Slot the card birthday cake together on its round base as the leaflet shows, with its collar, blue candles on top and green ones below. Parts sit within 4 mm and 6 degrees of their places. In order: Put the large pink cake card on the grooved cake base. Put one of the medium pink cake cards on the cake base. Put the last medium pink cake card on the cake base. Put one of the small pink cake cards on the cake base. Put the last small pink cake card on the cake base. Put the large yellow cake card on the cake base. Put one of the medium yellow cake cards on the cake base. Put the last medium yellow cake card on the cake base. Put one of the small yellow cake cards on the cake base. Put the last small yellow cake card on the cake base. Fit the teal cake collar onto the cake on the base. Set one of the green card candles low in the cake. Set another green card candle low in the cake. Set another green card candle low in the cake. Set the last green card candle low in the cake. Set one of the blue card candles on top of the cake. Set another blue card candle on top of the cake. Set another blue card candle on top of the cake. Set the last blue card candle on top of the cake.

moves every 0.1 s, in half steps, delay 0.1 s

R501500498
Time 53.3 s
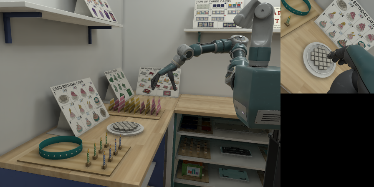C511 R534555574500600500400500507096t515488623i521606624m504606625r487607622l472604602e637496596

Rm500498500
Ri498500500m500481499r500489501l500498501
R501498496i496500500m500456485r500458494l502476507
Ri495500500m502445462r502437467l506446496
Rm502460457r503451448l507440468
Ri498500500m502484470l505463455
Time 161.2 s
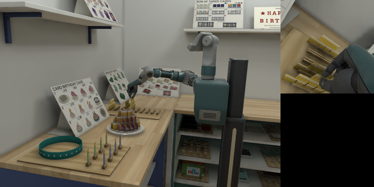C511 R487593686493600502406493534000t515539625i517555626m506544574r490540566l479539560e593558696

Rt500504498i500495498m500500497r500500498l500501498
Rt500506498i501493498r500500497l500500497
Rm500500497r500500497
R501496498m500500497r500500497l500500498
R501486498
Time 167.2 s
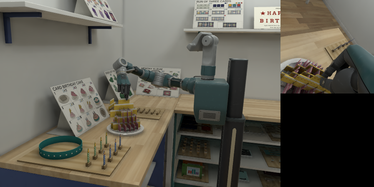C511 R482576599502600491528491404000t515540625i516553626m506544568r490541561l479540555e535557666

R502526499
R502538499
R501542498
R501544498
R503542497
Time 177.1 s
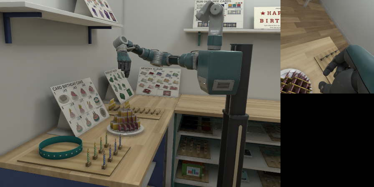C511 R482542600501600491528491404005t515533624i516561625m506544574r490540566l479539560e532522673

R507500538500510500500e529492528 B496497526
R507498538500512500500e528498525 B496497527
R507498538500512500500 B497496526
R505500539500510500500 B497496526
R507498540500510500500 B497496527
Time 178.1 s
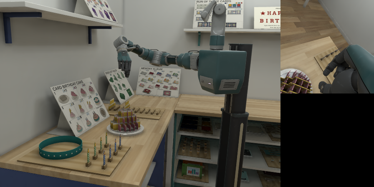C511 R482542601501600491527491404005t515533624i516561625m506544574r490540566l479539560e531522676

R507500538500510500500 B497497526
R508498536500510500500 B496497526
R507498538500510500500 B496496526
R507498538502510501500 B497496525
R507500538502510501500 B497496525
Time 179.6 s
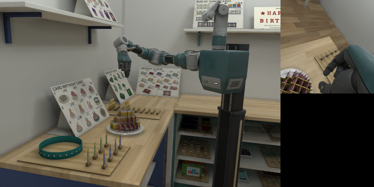C511 R482542602502599490527490404005t515533624i516561625m506544574r490540566l479539560e530521679

R505498525502508501500 B498498517
R506498523500506500500 B497498517
R506498523500506500500 B498498516
R506500523500506500500 B498498514
R506500521500506500500 B498498513
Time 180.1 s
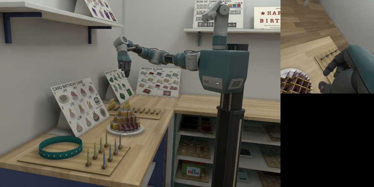C511 R482542602501600490527490404005t515533624i516561625m506544574r490540566l479539560e530520679

R505500518500504500500 B498498512
R505498518500504500500 B499498512
R504498514500504500500 B499499511
R504498514500504500500 B499499510
R505498512500504500500 B499499508
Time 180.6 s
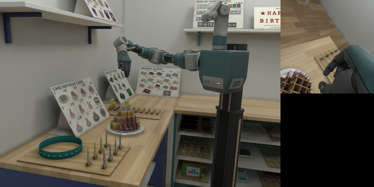C511 R482542602502600490527490404005t515533624i516561625m506544574r490540566l479539560e530519680

R505498510 B499499507
R503500509500502500500 B499499506
R504500507502502501500 B499499505
R505498506 B499499504
R503498503500502500500 B499500503
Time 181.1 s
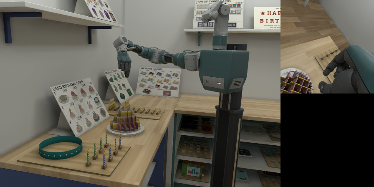C511 R482542602502600491527491404005t515533624i516561625m506544574r490540566l479539560e530518680

R504498501
hold
hold
hold
R500502506498504499500t500495500i499504500
R499506516499510498500
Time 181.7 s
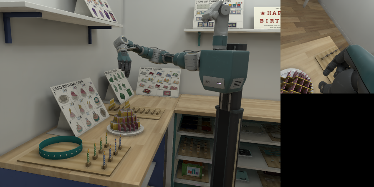C511 R482542602502600490527490404005t515533624i516561625m506544574r490540566l479539560e530518680

R494514534495518494500
R489520549494526492500
R484526560492532491500
R483528564490536491500
R485528564491536489500
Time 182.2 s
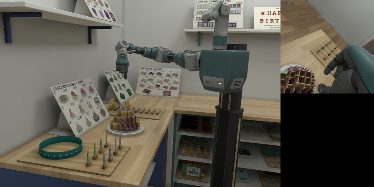C511 R479547613505599485505484401011t515528624i515565625m506544574r490540566l479539560e539516685

R484528566491536489500
R482528566491536489500
R482530566493536489500
R485530564493536489500
R485528564493538489500
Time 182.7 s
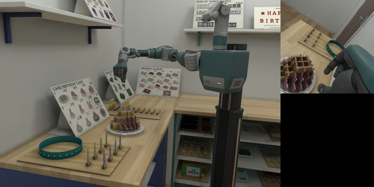C511 R475555630509596474472478407011t515528624i515565625m506544574r490540566l479539560e550513691

R483528564490538491500
R483528564490536491500
R483530564491536489500e517516507
R484530566493536489500e519528508
R484528566493536489500e515532507
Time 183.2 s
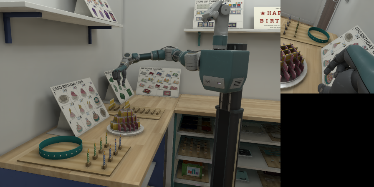C511 R470563646508593463441474423011t515528624i515565625m506544574r490540566l479539560e558513693

R485528564493536489500e513532506
R483528564491536489500e511532505
R483530562491536489500
R485530564493536489500
R485528564493536489500
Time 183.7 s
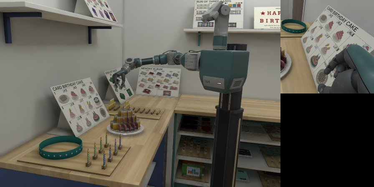C511 R465571663504589454418476448011t515528624i515565625m506544574r490540566l479539560e562521694

R485528564493536489500e509550499
R483528564493536489500e507554498
R483530562490538491500e501530498
R485530562493536489500e492514498
R485528562493536489500e489522497
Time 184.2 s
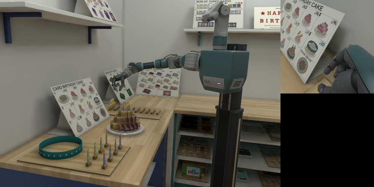C511 R461578680496585447404482479011t515528624i515565625m506544574r490540566l479539560e564528695

R483528564493536489500e487520494
R483530562491538489500
R483528562493538489500e478514496
R485528562493536489500e477520493
R486528560493536489500
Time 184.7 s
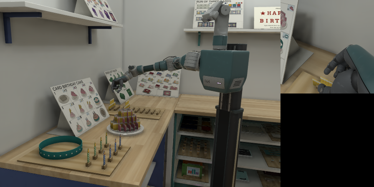C511 R456586697486581443401492512011t515528624i515565625m506544574r490540566l479539560e562531694

R487528557493534489500
R487526550494530492500e470520489
R490526533495520494500e475530486
R498526514499510498500e482524490
R502516501
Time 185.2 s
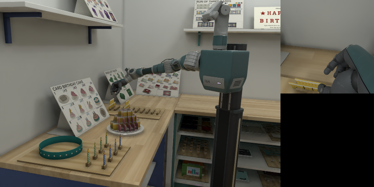C511 R452593709478579442407500536011t515528624i515565625m506544574r490540566l479539560e557536692

hold
hold
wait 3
R502498494
hold
R502496494
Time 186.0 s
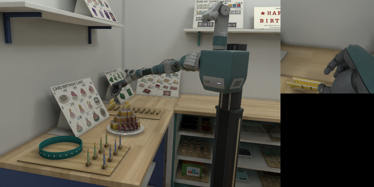C511 R452595709478579443407500536011t515528624i515565625m506544574r490540566l479539560e557537692

hold
hold
hold
R502510494t500504500i500496500
R502522494
R502528494t500504500i500496500e485532489
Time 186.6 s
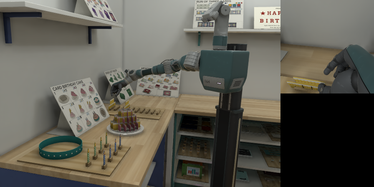C511 R452596709478579443407500536009t515530624i515563625m506544574r490540566l479539560e557537692

R501526496t500503500i500495500e485532487
R503518497t500503500
R503510497t500503500i500495500
Rt500503500i501495500
Rt500503500i501495500
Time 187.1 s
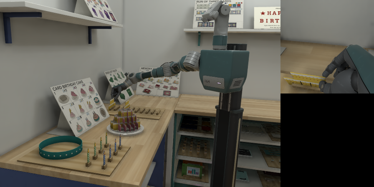C511 R452602709478579443407500536000t515535624i516556626m506544574r490540566l479539560e556542690

Rt500503501i501495500
Rt500504500
Rt500505500i500498499
Rt500502499i500497499
R503486497t501505498i501494498m500500498r500501498l500501498
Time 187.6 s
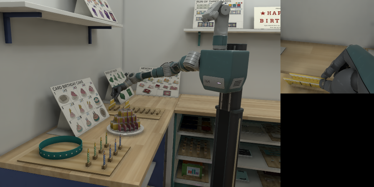C511 R452602709478579443407500536000t515538625i517551626m506544574r490540566l479539560e556542690

R502472494m500500497r500500497l500500498
R504452487498494499500m500500497r500500497l500500497
R506442475498488499500i500497499m500500497r500500497l500500498
R506452458499478498500
R507470442499468498500m500500498r500501498l500501498
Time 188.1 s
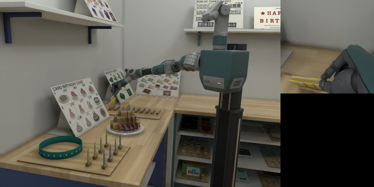C511 R453592706481579441405501531000t515537625i517549625m506544570r490540562l479539557e557538691

R506482433499462498500
R506484431498460499500
R508484431498460499500
R508484431499462498500
R508484431499462498500
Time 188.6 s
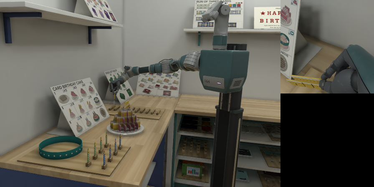C511 R455588689503578438400503498000t515537625i517550625m506544569r490541561l478540555e553537690

R507482429499462498500
R508484431497462497500
R509484430497462497500
R509484430498462499500
R509482430498460499500
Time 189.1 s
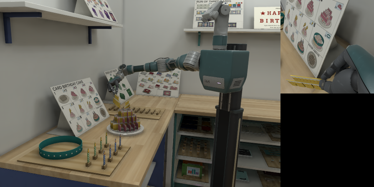C511 R456585674523577441405504468000t515537625i517550625m506544569r490541561l478540555e545534687

R511482430499462498500
R511482430499462498500
R511484430499462498500
R511482430499462498500
R511482430499462498500
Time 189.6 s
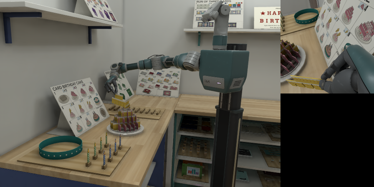C511 R459580655545576453424505435000t515537625i517550625m506544569r490541561l478540555e534529682

R513484429499462498500
R513484429496462499500
R513484429496462499500
R513482429499462498500
R513484429499462498500
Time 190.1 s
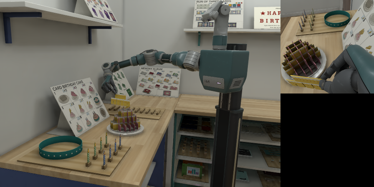C511 R461576638560574470450504413000t515537625i517550625m506544569r490541561l478540555e522519673

R513484429499462498500
R515484429499462498500
R515482429498462499500
R515484431496462499500e468526455
R513484431497462497500e471550458
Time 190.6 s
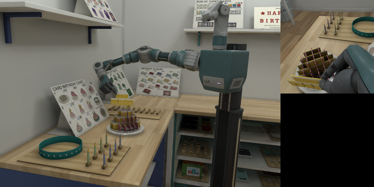C511 R463572621568573491482504402000t515537625i517550625m506544569r490541561l478540555e511514659

R515486431499462498500
R514482425499460498500
R514484427499462498500
R512506439498468499500
R510528453498474499500
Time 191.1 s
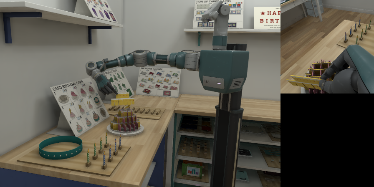C511 R466569604569572513516503401000t515537625i517550625m506544569r490541561l478540555e503520646

R508536473498484499500
R505530489
R504516499
hold
R504498499
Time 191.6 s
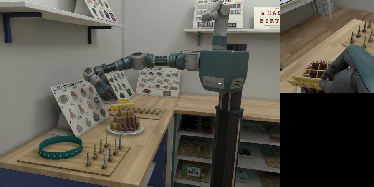C511 R466577599567571519525502403000t515537625i517550625m506544569r490541561l478540555e500523637

hold
hold
hold
R506498502
hold
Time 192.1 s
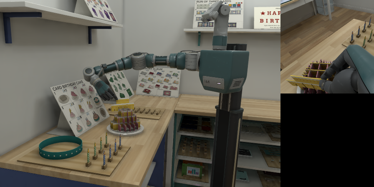C511 R466576599567572519525502403000t515537625i517550625m506544569r490541561l478540555e500523637

R506498502
hold
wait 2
R505502497504498501500
R506508495507496504500
R504516493508496507500
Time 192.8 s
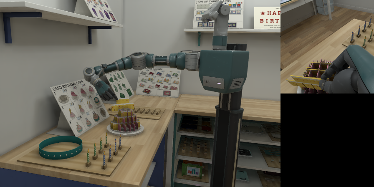C511 R467577600567572519525503403000t515537625i517550625m506544569r490541561l478540555e500523638

R506524494508494507500e493498481
R506532495
R505536497
R504536501
R504528501
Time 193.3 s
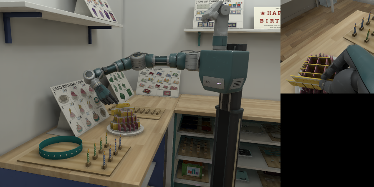C511 R467584599564573526529509405000t515537625i517550625m506544569r490541561l478540555e499524635

R504514499
hold
hold
hold
R504508501
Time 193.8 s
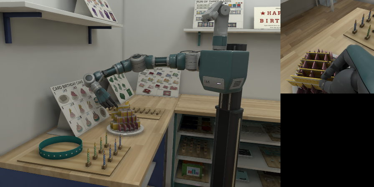C511 R467588599564573525528509405000t515537625i517550625m506544569r490541561l478540555e499526634

R504520501499502502500
R504530499
R504534499
R504534499
R504528499
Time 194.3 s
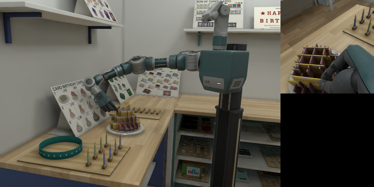C511 R467594599563573525528508404000t515537625i517550625m506544569r490541561l478540555e499529633

R504520499
R504514499
R504510501
R504506499
R504504499
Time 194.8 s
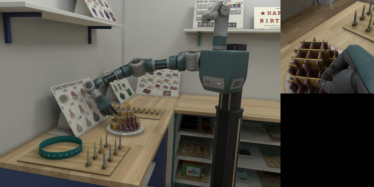C511 R467599599563573525527508404000t515537625i517550625m506544569r490541561l478540555e499533630

hold
hold
hold
R504498499
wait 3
R504498499
hold
hold
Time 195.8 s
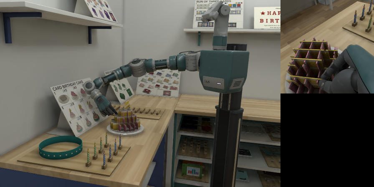C511 R467599599563573525528509404000t515537625i517549625m506544569r490541561l478540555e499533630

hold
Rt500505499i500499500
Rt500501500
Rt500499500i500501500
Rt500498500
Rt500498500i500501501
Rt500497500i499502501
Rt500494500i499507501m500500501r500500501l500500501
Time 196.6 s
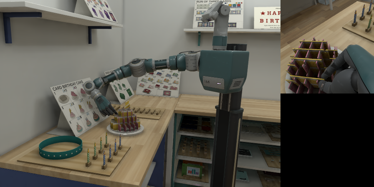C511 R466599599563573525528509404000t515535625i517552626m506544569r490541561l478540555e499533630

Ri499509500m500500503r500500502l500500502
Rt500499500m500500504r500500503
Rt500502499i499506499m500500502l500500502
R502498499t500503500m500500502r500500502l500500502
R499494496t500502500i499505500r500500502
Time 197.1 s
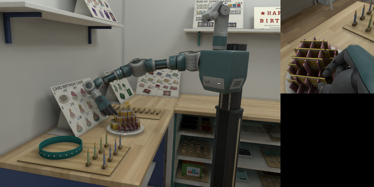C511 R466599599563573525528508404005t515531624i516558625m506544572r490541564l478540557e499533630

R494488494i499506501
R486476492m500500501r500499501
R483462493r500499501l501499501
R490448493i499502501
R499442498i500499501
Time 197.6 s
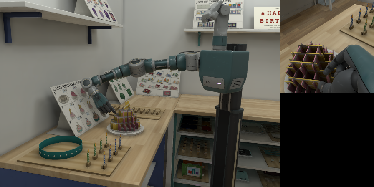C511 R463593597563573525528508404006t515533625i515563625m506544574r490540566l479539559e498533626

R506452502i500497500
R506468502
R504484499
hold
hold
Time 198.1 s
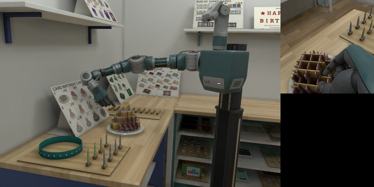C511 R462585597563573525528508404005t515533625i515561626m506544574r490540566l479539559e498528629

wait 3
R506500500
hold
R506498500
hold
hold
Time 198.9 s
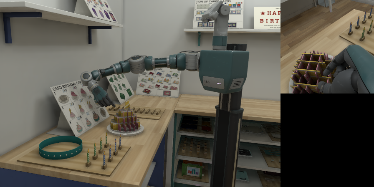C511 R463585597563573525528509404005t515533625i515561626m506544574r490540566l479539559e498528629

R506498502
R506498508500504500500t500496500i500504500
R507498517502510501500
R509500532501520502500t500496500
R513500548499528502500
R513500560499534502500
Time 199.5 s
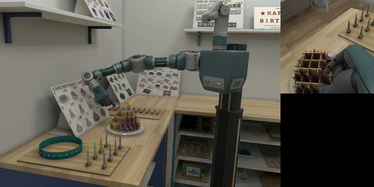C511 R463585600565573521521509403010t515529625i516564626m506544574r490540566l479539559e499527635

R514502565499538502500
R514502565501538504500
R516502565501538502500
R514500565501538502500
R513502567499540502500
